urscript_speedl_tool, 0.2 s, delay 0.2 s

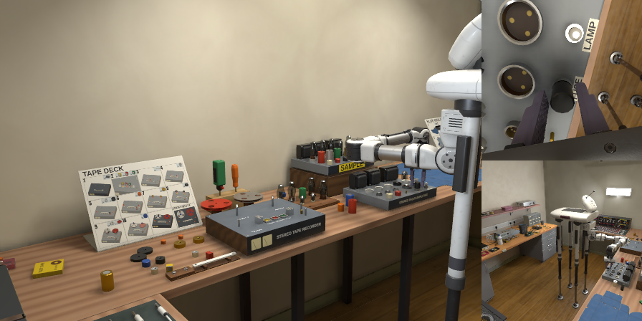R 779 529 1887, 0 100 0, 84 0 -55, 33. Base. Camera 610, -1 21 98, 100 3 0

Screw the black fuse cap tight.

speedl(in_tool([0.000, 0.000, 0.000, 0.00, 0.00, -2.07]), a=5)
rq_move(179)
set_base([0.000, 0.000, 0.00])
